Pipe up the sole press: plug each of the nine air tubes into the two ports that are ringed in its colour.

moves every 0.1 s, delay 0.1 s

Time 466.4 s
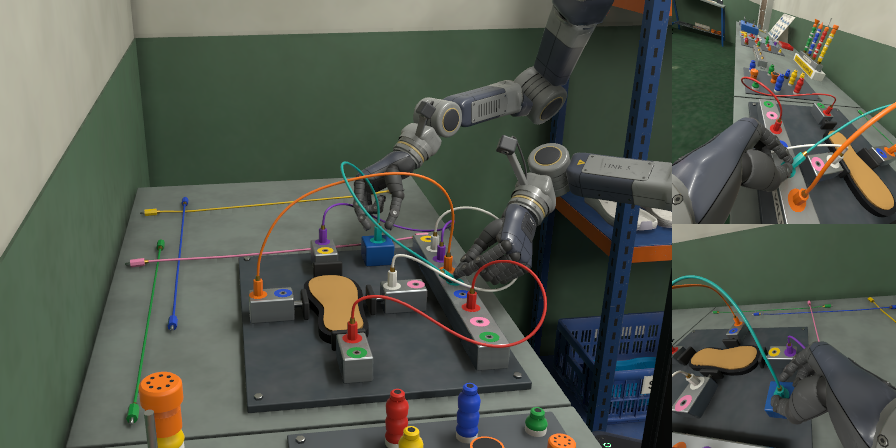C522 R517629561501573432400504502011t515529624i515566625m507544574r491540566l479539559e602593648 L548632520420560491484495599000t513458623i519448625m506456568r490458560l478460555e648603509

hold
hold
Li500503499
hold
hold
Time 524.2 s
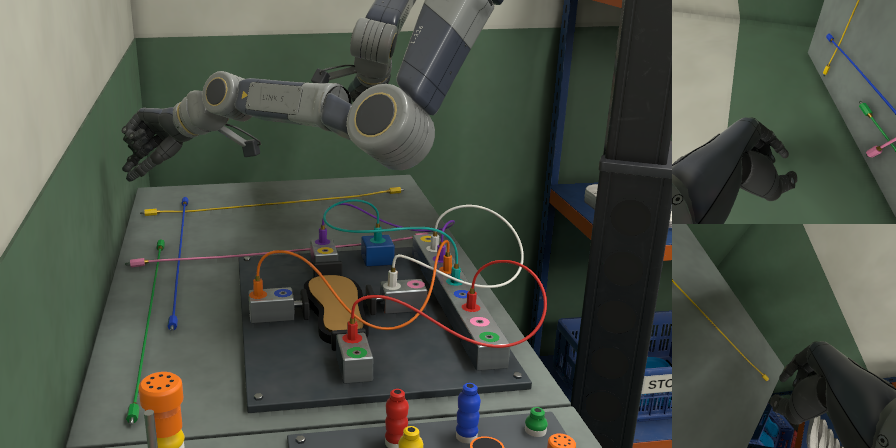C522 R518603615529594519469490595011t515529624i515566625m507544574r491540566l479539559e531532649 L414605560429567477539510409012t515472624i515434626m507456574r490460566l479461559e519569498

R528517459503505490500e486499448 L502513501
R527522461502504491500e491500448 L501519501
R524530466e496502450 L501528501
R519538474500501498500e504513460 L501536500
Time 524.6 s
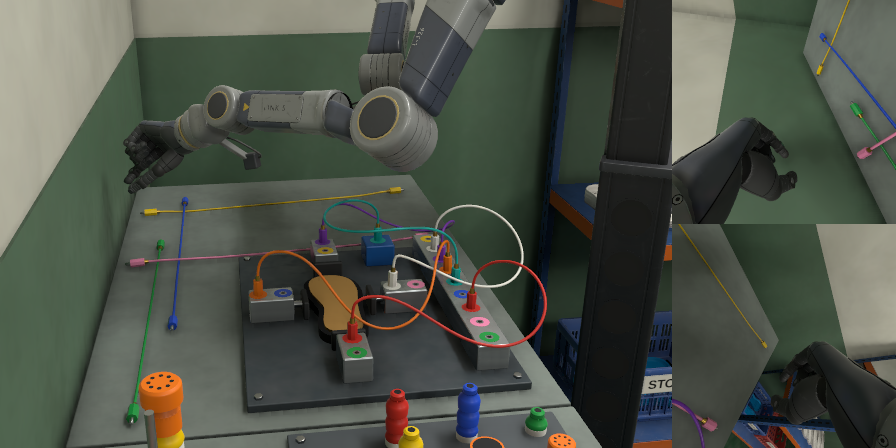C522 R531610597544587522474489596011t515529624i515566625m507544574r491540566l479539559e525532625 L414611560429567477539510409012t515472624i515434626m507456574r490460566l479461559e520571499

R513544484499501499500e510524472 L501542500
R508547492e513528479 L502545501
R504545498e514526482 L502543501
R502538500e513521485 L502537501
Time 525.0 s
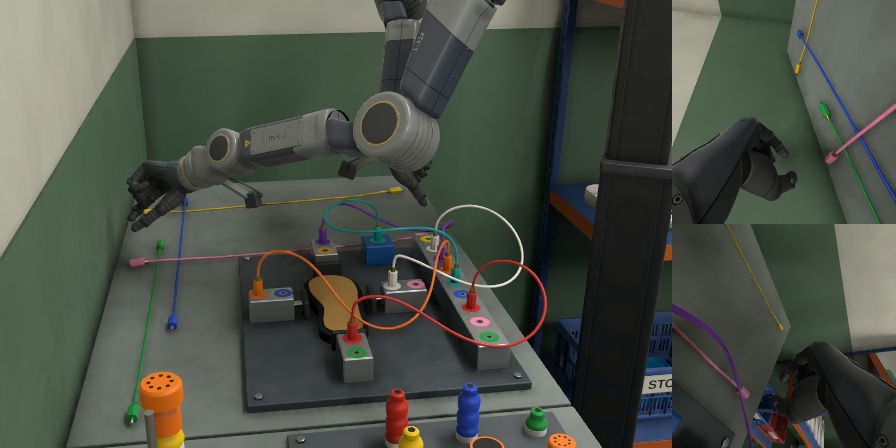C522 R537629588547586521476489596011t515529624i515566625m507544574r491540566l479539559e528541611 L414629559429567477539510409012t515472624i515434626m507456574r490460566l479461559e521574507

R501522500 L502522501
hold
hold
hold
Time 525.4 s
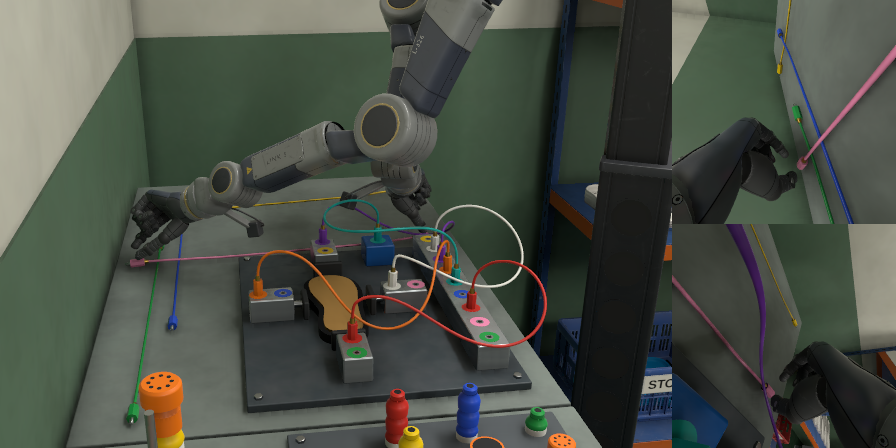C522 R537640588547586521476489596011t515529624i515566625m507544574r491540566l479539559e532547606 L414640560429567477539510409012t515472624i515434626m507456574r490460566l479461559e522575514

hold
hold
R501500501
R502500502 L502498501
hold
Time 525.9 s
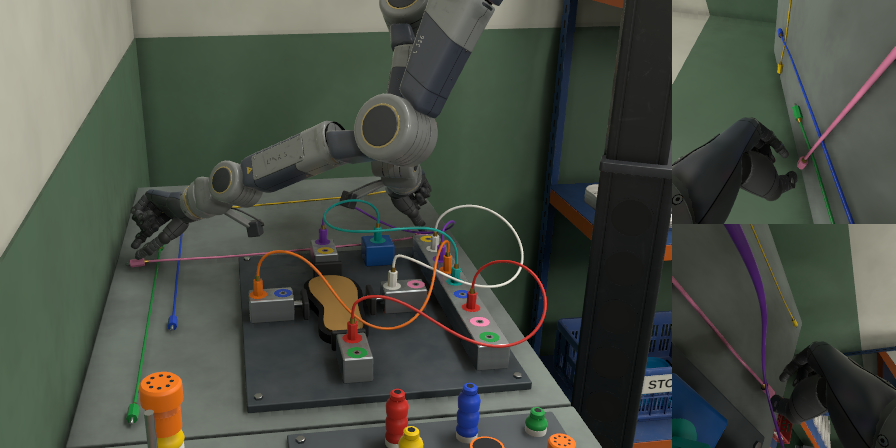C522 R537640588546586521476490596011t515529624i515566625m507544574r491540566l479539559e532546607 L414640560429567477539510409012t515472624i515434626m507456574r490460566l479461559e522575514

hold
hold
R501507500t500502500i500498500
R502515500t500504499i500497499r500500499
R502516500t500501500i500498500r499500500
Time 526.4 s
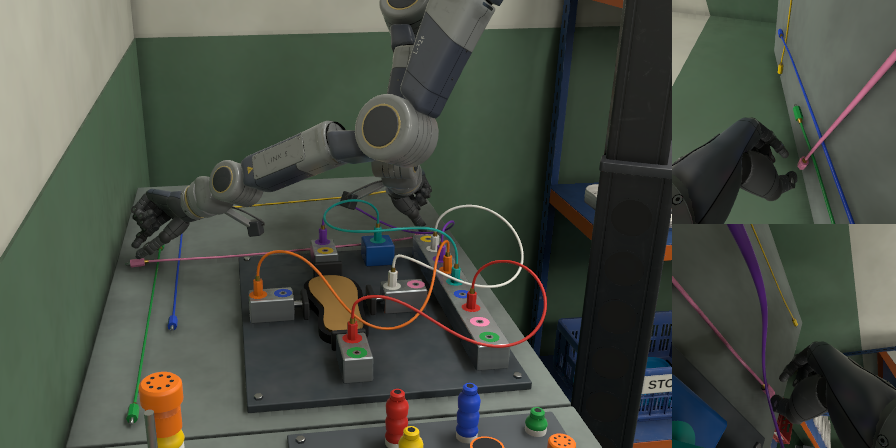C522 R537641589546586521476490596010t515529624i515565625m507544574r491540566l479539559e533547606 L414640560429567477539510409012t515472624i515434626m507456574r490460566l479461559e522575514

R501511501t500503499i500497499r500500499
R501506501t501506499i501494499m500500498r500500498l500500498
Rt502499500i499500500m499500500r500501500l499500500
Rt503502500i500498500m500500499r500500499l500500499
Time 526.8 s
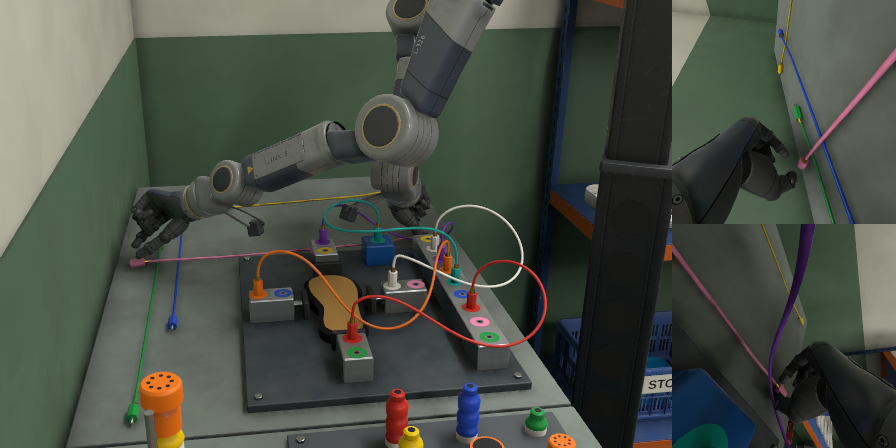C522 R537646588547586521476490596004t512533623i516561624m507544574r490540565l479539559e535550604 L414640560429567477539510409012t515472624i515434626m507456574r490460566l479461559e522575514

Rt504507499i501494498m500500497r500500497l500501498
Rt504510498i502490497
Rt504513497i502488496m500500497r500500497l501501497
Rt505513496i502488496m500500497r500500497
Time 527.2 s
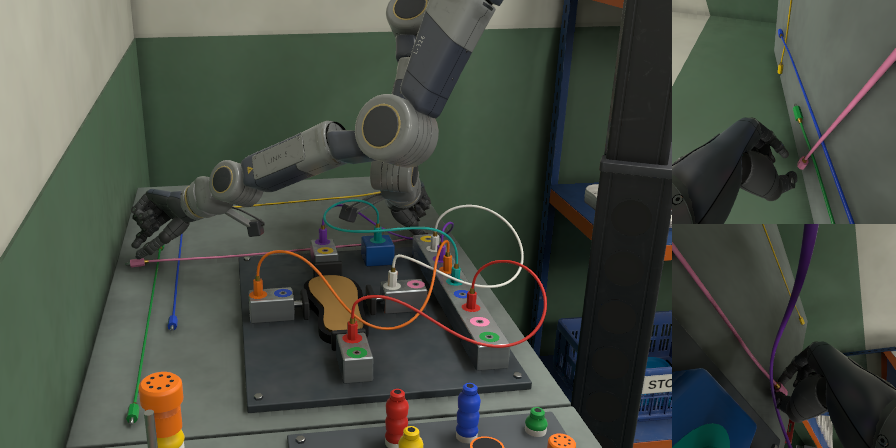C522 R537646588547586521476490596001t512535623i516559624m507544570r490540562l479540557e535550604 L414640560429567477539510409012t515472624i515434626m507456574r490460566l479461559e522575514

R502500503m500500497l501501498
R501498505t505513496i502488496m500500497r500500497l500500498
R499496512500498501500t504513496m500500497l500500498
R497495520500495501500t503511497i501490497m500500497r500501497l500500498
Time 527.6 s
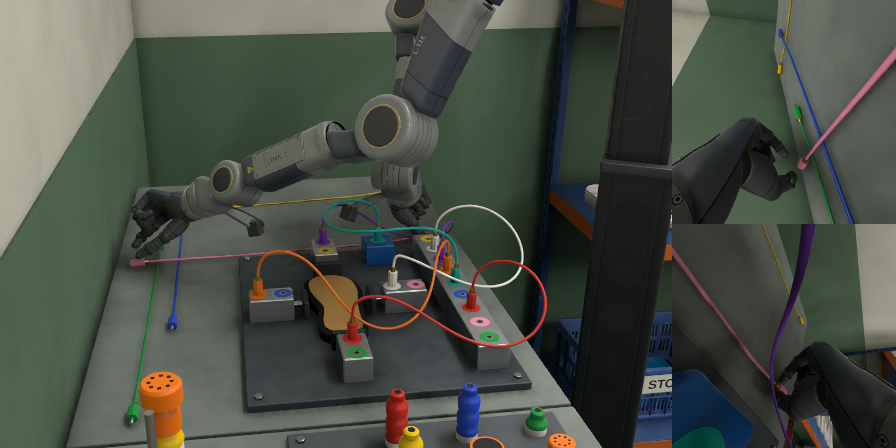C522 R537645589547586521476490596001t513535623i517558624m507544567r490540560l479541554e535550605 L414640560429567477539510409012t515472624i515434626m507456574r490460566l479461559e522575514

R493496529500493500500t502506499i500494499m500500497l500501498e492491521
R491498536501492500500t502504499i500496499m500501498e492490523
R489499539501491500500t502505499r499501499e494492527
R488500537500491500500t502506498i501495498r499502499e498498531
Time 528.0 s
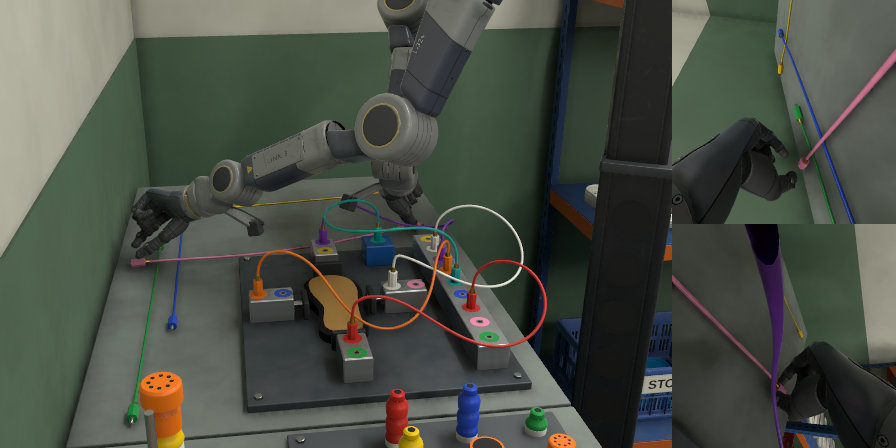C522 R533644601544586525467490594002t514535624i516559625m507544564r491541557l479541552e531547614 L414640560429566477539510409012t515472624i515434626m507456574r490460566l479461559e522575514

R489502530500493500500e501500526 L501499500
R493504522500494500500t501505499e503503518
R496504513e505506512
R499503506t501506499e504505507
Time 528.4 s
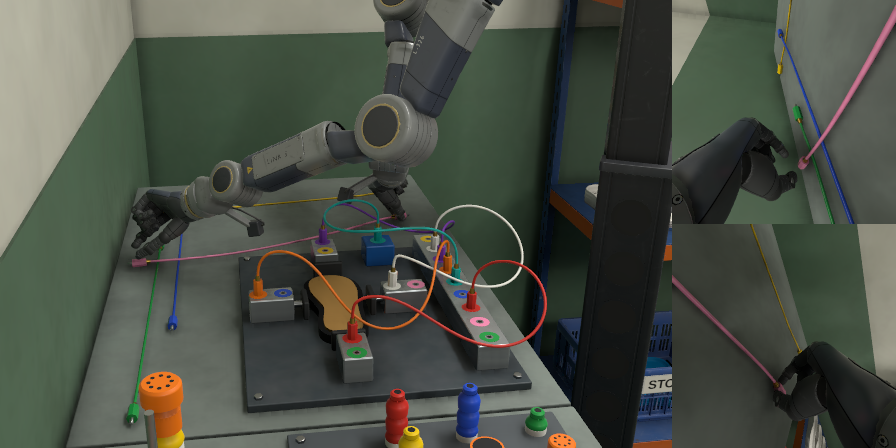C522 R528645614541586530456490589002t514535624i516559625m507545563r490543556l478542552e531546625 L414640560429567477539510409012t515472624i515434626m507456574r490460566l479461559e522575514

R500502503t503508498i500494499e502504502
Rt505510497i501493498
Rt505512496i501491497
R501502501500500501500t505513496i502489496m500500499
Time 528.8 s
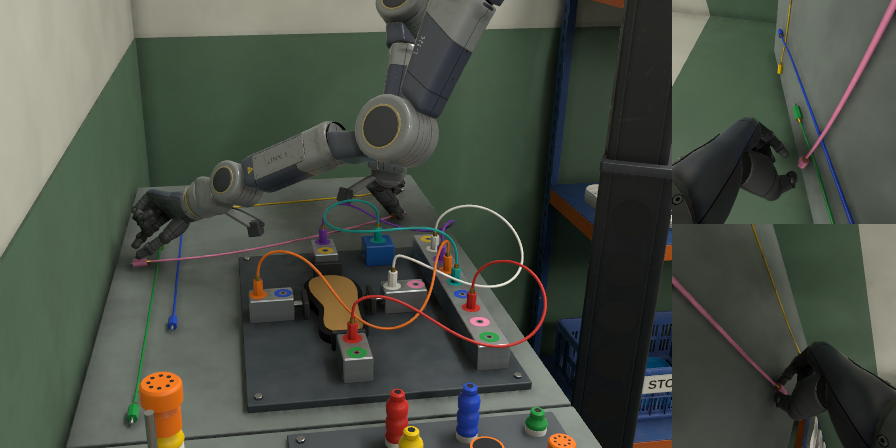C522 R527646616541586530455490589002t512535624i516558625m507545563r490543556l478542552e532548627 L414640560429567477539510409012t515472624i515434626m507456574r490460566l479461559e522575514

Rt506515495i502488495l500500499
Rt505512497i502491497
Rt501504499i500497499m500500501l500501500
R501503501t500499500i500501500l500500501
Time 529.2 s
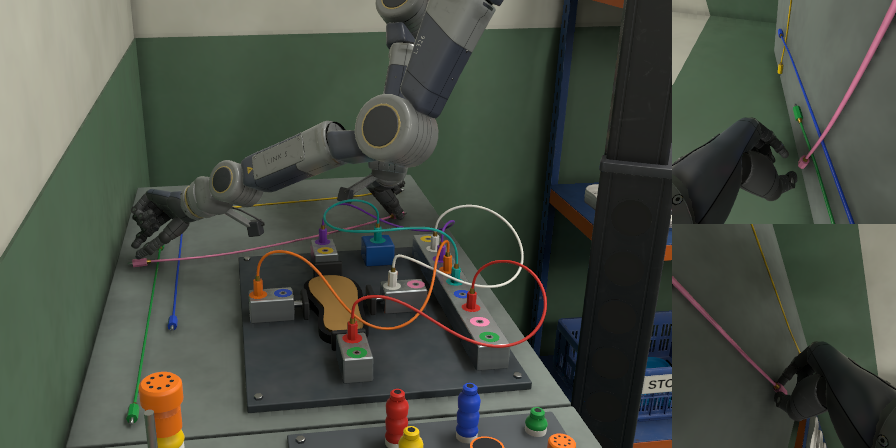C522 R527646616541586530455490589001t512535624i516558624m507545563r490543556l478542551e532548627 L414640560429567477539510409012t515472624i515434626m507456574r490460566l479461559e522575514

Rt500497500i499502500
R502500500500500499500t502496500i500503500
R502495500502500496500t502496500i500503500
R501489499505501492500
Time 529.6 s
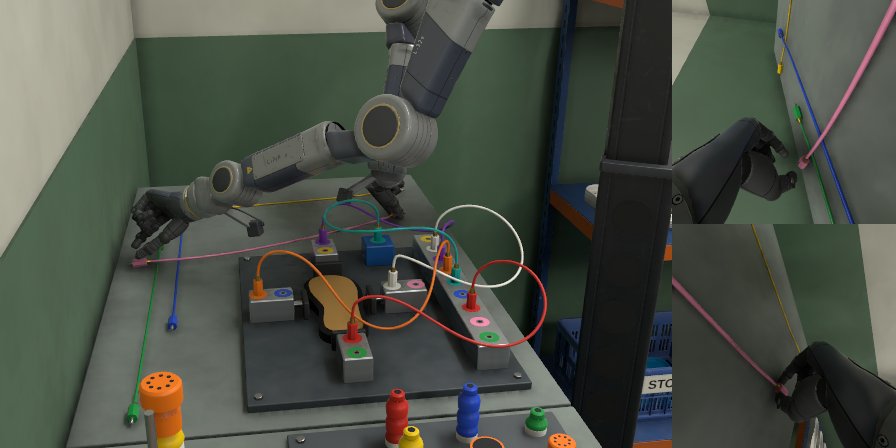C522 R527646616541586531455490589004t511533623i516560625m507545564r490543556l478542552e532548627 L414640560429567477539510409012t515472624i515434626m507456574r490460566l479461559e522575514

R499488499506502489500t501498500m500499503r500499502l500500501
R498490499506502487500t502498501i500502501m500498504r501497504l501498505
R499493499506502487500i499502501m500497505r500498506l501499503
R500496499506501488500t502499501m499500507r500500504l501497504
